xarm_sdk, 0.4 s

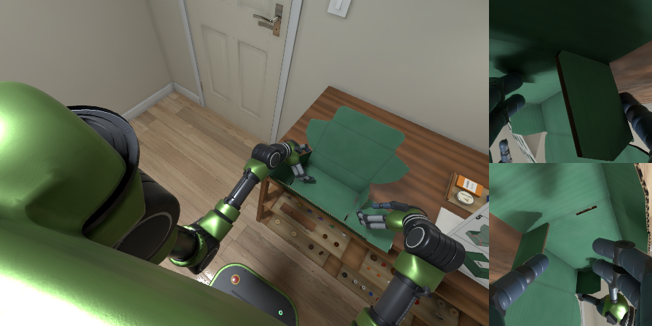R 509 -162 893, 28 50 -82, -88 48 -1, 42, tips 0 -30 145, 12 29 146, -12 29 146. L 606 65 833, 33 -68 -66, 94 32 15, 89, tips 0 54 145, 12 -53 146, -12 -53 147. Base. Head 33 57. Camera 91 38 1550, 46 29 -84, 54 -84 0
right.set_servo_cartesian([508.5, -161.6, 892.7, -179.6, 35.2, -118.7])
right.set_gripper_position(285)
right.move_thumb(0.0, -30.1, 145.0)
right.move_index(11.5, 29.3, 146.3)
right.move_middle(-11.5, 29.3, 146.4)
left.set_servo_cartesian([605.5, 64.6, 833.4, 167.5, 47.8, 99.3])
left.set_gripper_position(602)
left.move_thumb(0.0, 53.5, 145.4)
left.move_index(11.5, -53.1, 146.3)
left.move_middle(-11.5, -52.6, 146.8)
base.move(0.0, 0.0, 0.0)
head.move(32.6, 57.1)

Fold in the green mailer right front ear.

right.set_servo_cartesian([401.1, -167.4, 887.0, -180.0, 30.7, -113.4])
right.set_gripper_position(301)
right.move_thumb(0.0, -31.2, 145.2)
right.move_index(11.5, 30.5, 146.5)
right.move_middle(-11.5, 30.5, 146.5)
left.set_servo_cartesian([603.8, 64.3, 824.8, 166.1, 47.2, 98.3])
left.set_gripper_position(612)
left.move_thumb(0.0, 52.4, 146.0)
left.move_index(11.5, -60.3, 146.3)
left.move_middle(-11.5, -52.2, 146.8)
